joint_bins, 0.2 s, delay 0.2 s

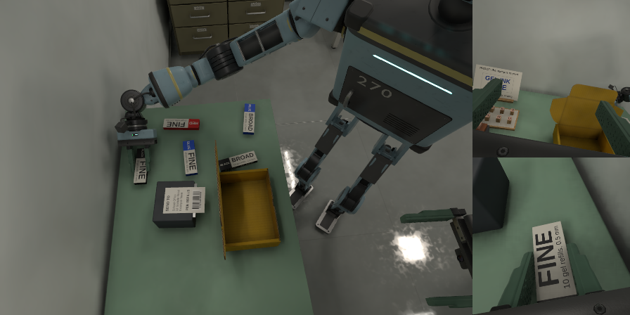R joints 55 41 -6 43 -89 69 -82, 606 -497 21, 59 56 -58, 69 -72 0, 37. L joints 47 44 -7 134 -111 49 1, 484 171 381, 66 -75 -7, -75 -66 -1, 110. Torso joints 453. Base. Camera 722 -5 837, -37 -30 -88, -64 77 0

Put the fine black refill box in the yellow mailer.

127 134 128 141 129 131 141 79 128 128 128 128 128 128 128 255 128 128 128 128
